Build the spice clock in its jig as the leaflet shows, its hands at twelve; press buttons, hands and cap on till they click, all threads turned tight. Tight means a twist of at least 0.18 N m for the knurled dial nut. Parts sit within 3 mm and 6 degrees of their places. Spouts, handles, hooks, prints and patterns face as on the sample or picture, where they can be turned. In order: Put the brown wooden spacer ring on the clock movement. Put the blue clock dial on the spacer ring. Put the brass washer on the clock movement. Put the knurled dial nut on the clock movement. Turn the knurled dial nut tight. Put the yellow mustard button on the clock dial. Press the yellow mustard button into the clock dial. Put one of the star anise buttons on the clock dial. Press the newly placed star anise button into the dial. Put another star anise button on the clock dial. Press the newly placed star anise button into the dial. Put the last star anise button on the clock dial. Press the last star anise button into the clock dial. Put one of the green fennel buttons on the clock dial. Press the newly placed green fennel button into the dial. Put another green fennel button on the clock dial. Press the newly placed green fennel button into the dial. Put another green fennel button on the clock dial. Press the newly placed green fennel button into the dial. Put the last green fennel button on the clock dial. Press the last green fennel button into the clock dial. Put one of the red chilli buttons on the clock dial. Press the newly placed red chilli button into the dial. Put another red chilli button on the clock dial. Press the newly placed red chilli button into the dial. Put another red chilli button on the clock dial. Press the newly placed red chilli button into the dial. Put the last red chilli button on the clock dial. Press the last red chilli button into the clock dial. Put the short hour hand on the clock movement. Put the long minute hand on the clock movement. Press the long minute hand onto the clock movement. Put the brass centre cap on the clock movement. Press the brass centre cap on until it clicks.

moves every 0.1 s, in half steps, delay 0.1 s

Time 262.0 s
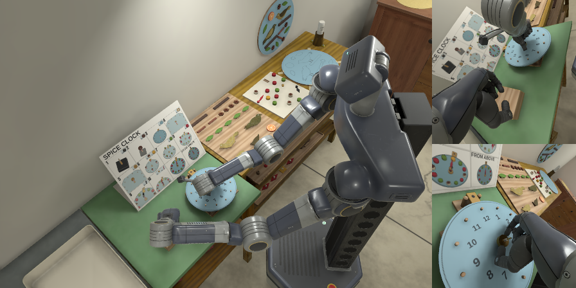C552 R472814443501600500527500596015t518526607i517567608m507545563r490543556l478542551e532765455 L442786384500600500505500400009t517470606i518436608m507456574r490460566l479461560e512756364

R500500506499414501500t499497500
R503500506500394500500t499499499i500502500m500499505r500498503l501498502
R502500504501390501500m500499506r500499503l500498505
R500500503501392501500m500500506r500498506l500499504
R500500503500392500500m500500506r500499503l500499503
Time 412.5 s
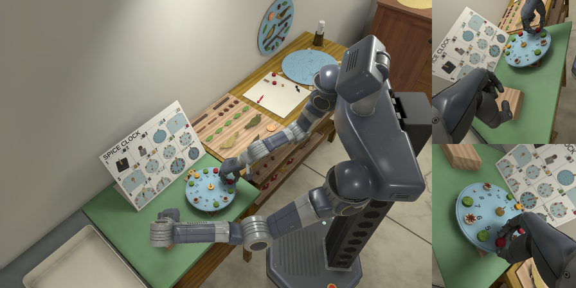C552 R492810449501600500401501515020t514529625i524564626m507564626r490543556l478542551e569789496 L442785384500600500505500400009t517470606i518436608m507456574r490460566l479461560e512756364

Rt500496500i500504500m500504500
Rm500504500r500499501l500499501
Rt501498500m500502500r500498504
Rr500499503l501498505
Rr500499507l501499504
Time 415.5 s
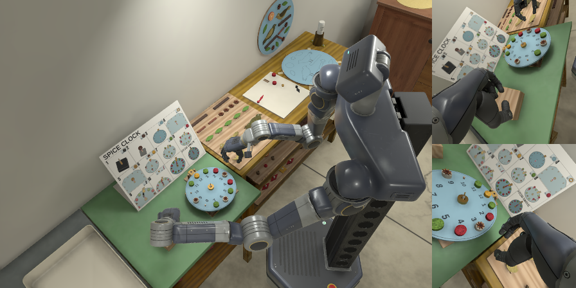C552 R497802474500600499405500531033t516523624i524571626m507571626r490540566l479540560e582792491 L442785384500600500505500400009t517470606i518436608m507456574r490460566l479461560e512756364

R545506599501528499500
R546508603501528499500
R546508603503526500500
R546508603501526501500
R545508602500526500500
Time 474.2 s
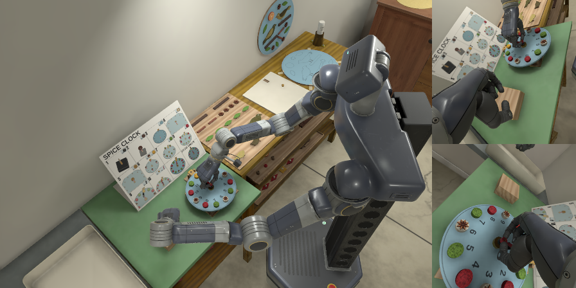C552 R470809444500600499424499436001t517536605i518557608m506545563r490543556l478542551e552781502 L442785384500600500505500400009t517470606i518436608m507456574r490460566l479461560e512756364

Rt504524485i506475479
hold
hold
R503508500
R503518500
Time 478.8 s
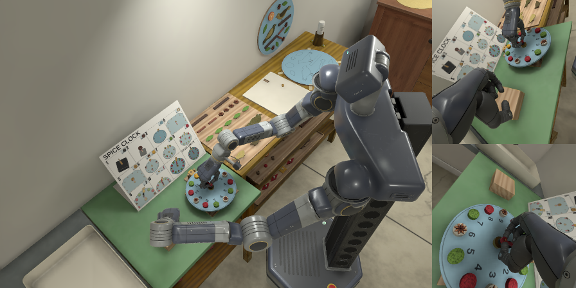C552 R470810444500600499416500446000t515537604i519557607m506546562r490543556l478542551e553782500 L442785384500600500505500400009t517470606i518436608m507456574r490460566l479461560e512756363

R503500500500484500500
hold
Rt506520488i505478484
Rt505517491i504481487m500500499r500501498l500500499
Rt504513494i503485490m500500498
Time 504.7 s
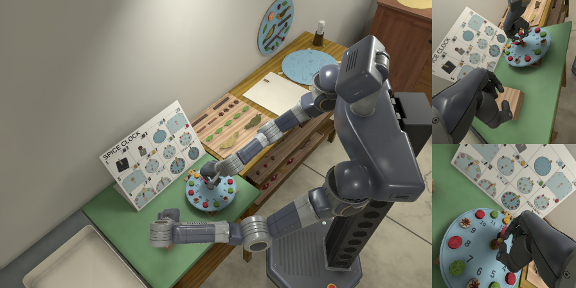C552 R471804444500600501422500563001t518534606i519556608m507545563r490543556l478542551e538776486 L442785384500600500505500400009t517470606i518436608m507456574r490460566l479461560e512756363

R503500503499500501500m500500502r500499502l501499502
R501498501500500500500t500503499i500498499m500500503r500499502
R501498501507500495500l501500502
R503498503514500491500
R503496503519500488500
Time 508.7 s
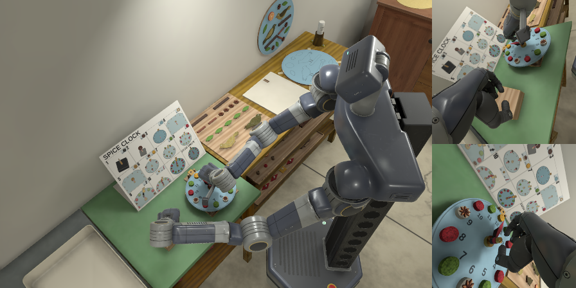C552 R472804446517594530422495562011t517529607i517566608m506543574r490540566l479539559e529768477 L442786384500600500505500400009t517470606i518436608m507456574r490460566l479461560e512756363

R503494500472500515500e518518533
R501494501472498515500
R500496500475498515500t500505500i500495500
R501498499475500515500
R503498500482500511500i500495500
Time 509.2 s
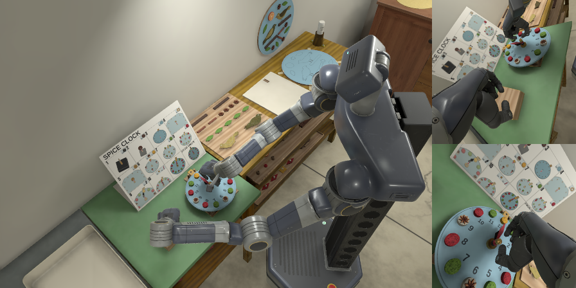C552 R471803444503600506422499562008t517531607i518564608m506543574r490540566l479539560e535774485 L442785384500600500505500400009t517470606i518436608m507456574r490460566l479461560e512756364

R503498500490500505500i501495500
Rt500501500i500495500
Rt500502500i500497500
Rt500503500
Rt500500499i500499499
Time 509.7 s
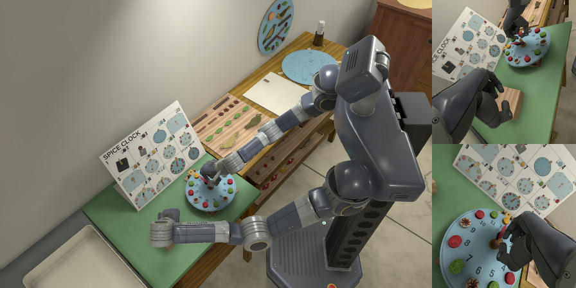C552 R471803444500600499422500562001t517535607i518558608m506543574r490540566l479539560e539776487 L442786384500600500505500400009t517470606i518436608m507456574r490460566l479461560e512756364

Rt501501498i501496498m500500499r500500499l500500499
R501500501t500499499i500498499m500500501r500500501l500499500
R501504501t501504498i501495498m500500499r500500499l500500499
R501506501t500502501i500501501m500500501r500500501l500500501
R501508501t500502500i500499500m500501500r500500499l500501500
R503510500t499500501i499503501m500500501r500500501l500500501
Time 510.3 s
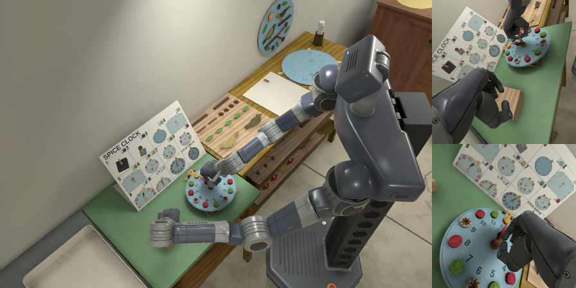C552 R471804444500600499422500562000t518538605i519554607m506543573r490540565l479539559e539776487 L442785384500600500505500400009t517470606i518436608m507456574r490460566l479461560e512756364

R503512500
R503518500t500499501
R503524500501500499500t500499502i499503503
R501530501t500500501i500501502r500500499l500500499
R501534501t500502501i500499501m500500498r500500498l500500498
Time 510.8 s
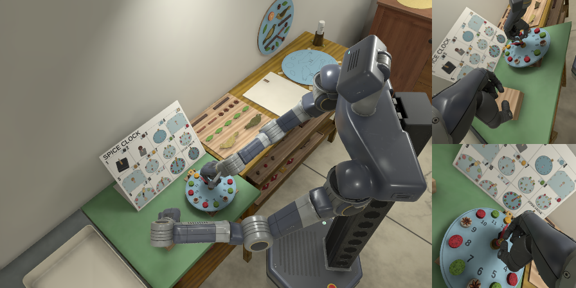C552 R471805444498600499422499562000t517538604i519555605m506543574r490540566l478539560e539777487 L443785384500600500505500400009t517470606i518436608m507456574r490460566l479461560e512756364

R503534500m500500497r500500497l501500497
hold
R501532501m500500498
hold
hold
R503518503
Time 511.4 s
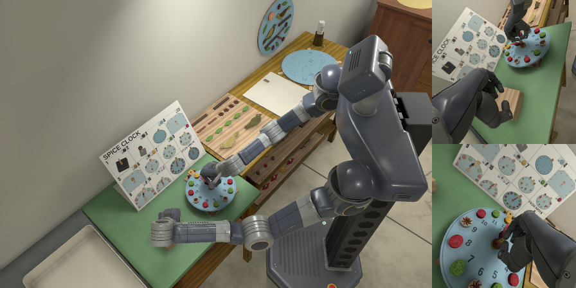C552 R471806444497600499422499562000t517538602i519555604m506543571r490540563l479539557e540777487 L443785384500600500505500400009t517470606i518436608m507456574r490460566l479461560e512756364

R503506503t501502502
R501498501t501499503i500502503m500500501
R504494501t501494504i499507503m500500502r500500502l500500502
R504490501t500491503i498511502
R504486501t500491502m500500502r500500502
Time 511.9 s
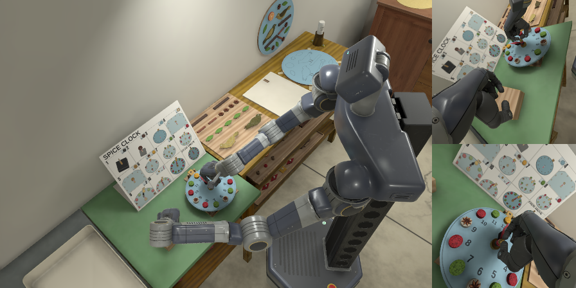C552 R471805444500600499422500562000t518536606i519557607m506543572r490540564l479539557e539777487 L442786384500600500505500400009t517470606i518436608m507456574r490460566l479461560e512756364

R503488500t500495500m500500502l500500501
R504490501t500496499i500503500r500500501
R516476506t499490500i499511500
R533462514500498500500t497485506i498518509e502500515
R559460525500496500500t497484509i498514508e518510525
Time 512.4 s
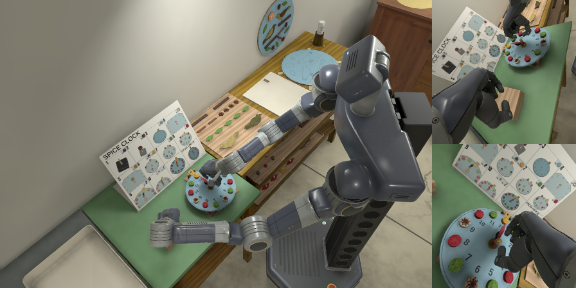C552 R472801444500600499422500562016t517525607i517569607m506543574r490540566l479539559e539776487 L442785384500600500505500400009t517470606i518436608m507456574r490460566l479461560e512756363

R578464531500494500500i499509507e535522527
R579472529500494500500e539524523
R573478524500494500500t499499501e562540486
R569478523t501500501e594558440
R576480527501496499500e612554423
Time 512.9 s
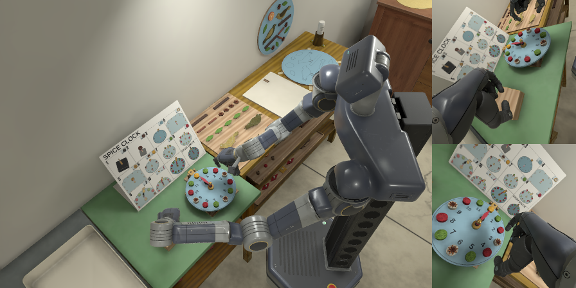C552 R490792451499600499419500558040t514509616i515585617m506543574r490540566l479539559e549783491 L442785384500600500505500400009t517470606i518436608m507456574r490460566l479461560e512756363

R580482531501494499500t501500500e605538436
R569484531e582522456
R551488525e554510471
R526494513503500500500e525504485
Re504500496
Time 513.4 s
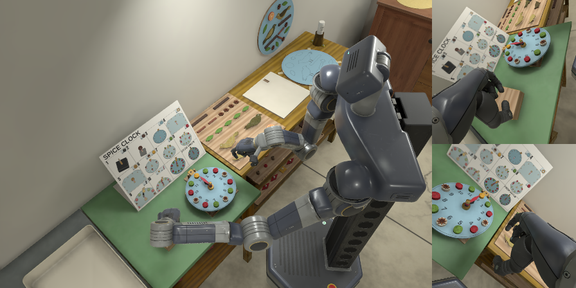C552 R509787458499600498417500555040t515509616i515585617m506543574r490540566l479539559e574792476 L442785384500600500505500400009t517470606i518436608m507456574r490460566l479461560e512756363

hold
hold
hold
hold
hold
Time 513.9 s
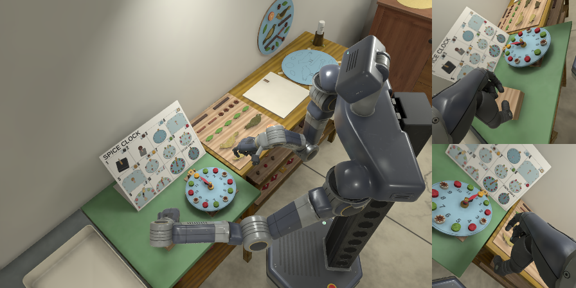C552 R509787459499600500417500556040t515509616i515585617m506543574r490540566l479539559e575793475 L442785384500600500505500400009t517470606i518436608m507456574r490460566l479461560e512756364

hold
hold
hold
hold
hold
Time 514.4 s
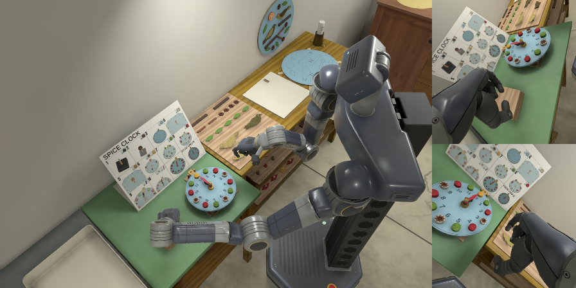C552 R509787458499600500417500555040t515509616i515585617m506543574r490540566l479539559e575792475 L442785384500600500505500400009t517470606i518436608m507456574r490460566l479461560e512756364

done
